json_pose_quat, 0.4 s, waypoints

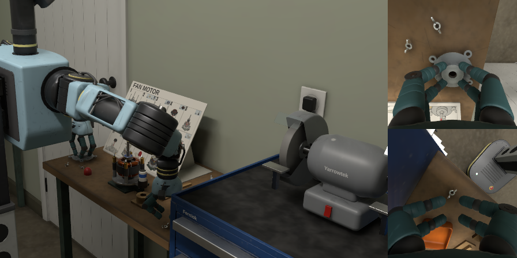R 282 -331 22, 0 0 -100, -64 77 0, 19, tips 19 -17 109, 19 18 110, -19 18 109, -19 -18 110. L 355 245 24, 0 0 -100, -1 100 0, 20, tips 19 18 129, 19 -18 130, -19 -17 130, -19 18 130. Base. Camera -509 -1252 705, 66 68 -32, 73 -68 3
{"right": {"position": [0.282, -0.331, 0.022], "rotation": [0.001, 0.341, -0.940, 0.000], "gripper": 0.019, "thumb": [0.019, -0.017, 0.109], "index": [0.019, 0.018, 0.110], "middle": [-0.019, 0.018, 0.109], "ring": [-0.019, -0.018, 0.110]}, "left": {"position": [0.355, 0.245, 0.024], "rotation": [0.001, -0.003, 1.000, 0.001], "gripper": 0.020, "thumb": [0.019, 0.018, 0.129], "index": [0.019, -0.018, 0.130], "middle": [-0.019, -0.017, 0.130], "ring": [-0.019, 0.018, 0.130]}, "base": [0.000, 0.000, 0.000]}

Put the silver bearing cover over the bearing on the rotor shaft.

{"left": {"position": [0.354, 0.168, 0.172], "rotation": [0.003, 0.014, 1.000, 0.001], "gripper": 0.005, "thumb": [0.018, 0.007, 0.125], "index": [0.019, 0.002, 0.121], "middle": [-0.019, 0.001, 0.122], "ring": [-0.019, -0.001, 0.122]}}
